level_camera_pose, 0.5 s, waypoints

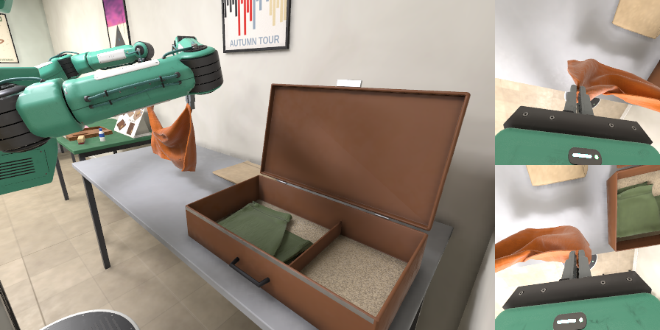R -219 140 1040, -1 100 -2, 71 -1 -70, 6. L -452 139 1270, 1 100 0, 75 -1 -66, 6. Base. Camera 1345, 0 35 94, 100 1 0
R445535510499600498571499430006 L387535567501600500575499434006 B500500500

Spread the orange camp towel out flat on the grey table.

R445529510500600499571500430007 L385528568500600500571500429007
